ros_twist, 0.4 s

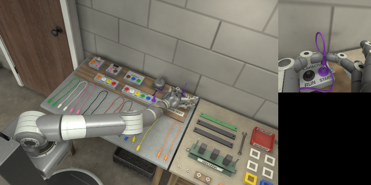R 835 -417 98, 93 -33 -17, -33 -94 0, 5, tips 0 -16 158, 30 96 176, 0 12 160, -30 95 176. Base. Camera -219 -559 1289, 59 25 -77, 46 -89 6

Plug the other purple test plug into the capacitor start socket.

twist: {linear: {x: 0.000, y: -0.001, z: -0.016}, angular: {x: 0.00, y: 0.00, z: 0.00}}
gripper: {position: 0.000}
thumb: {thumb_x: 0.000, thumb_y: 0.000, thumb_z: 0.000}
index: {index_x: 0.000, index_y: 0.000, index_z: 0.000}
middle: {middle_x: 0.000, middle_y: 0.000, middle_z: 0.000}
ring: {ring_x: 0.000, ring_y: 0.000, ring_z: 0.000}
cmd_vel: {linear: {x: 0.000, y: 0.000}, angular: {z: 0.000}}
